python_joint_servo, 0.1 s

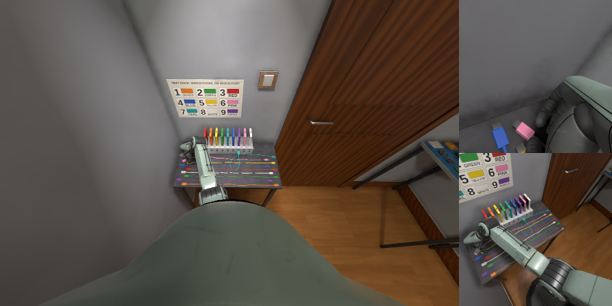R joints -18 28 62 25 -63 -22, 653 301 781, -20 14 -97, 77 63 -7, 8, tips 23 37 128, 23 76 130, 8 52 90, -13 49 80. Torso joints 674. Base. Camera 102 1 1644, 58 1 -82, 2 -100 0
arm.servo_j([-0.316, 0.487, 1.075, 0.434, -1.106, -0.386])
arm.gripper.move(0.008)
arm.move_thumb(0.023, 0.037, 0.128)
arm.move_index(0.023, 0.076, 0.130)
arm.move_middle(0.008, 0.052, 0.090)
arm.move_ring(-0.013, 0.049, 0.080)
torso.move(0.674)
base.move(0.000, 0.000, 0.000)

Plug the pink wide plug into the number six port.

arm.servo_j([-0.316, 0.490, 1.050, 0.438, -1.084, -0.395])
arm.gripper.move(0.009)
arm.move_thumb(0.023, 0.036, 0.128)
arm.move_middle(0.008, 0.053, 0.090)
arm.move_ring(-0.013, 0.049, 0.079)
